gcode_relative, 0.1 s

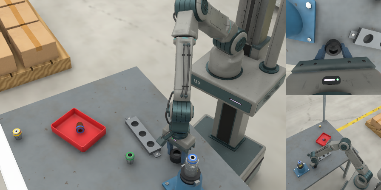R 577 126 25, 0 0 -100, -2 -100 0, 50. Base. Camera 1307 595 1096, -56 -48 -67, -65 76 0

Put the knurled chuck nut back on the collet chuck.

G91 G1 X1.0 Y0.7 Z18.9 A0.0 B-0.1 C1.3 S39.5
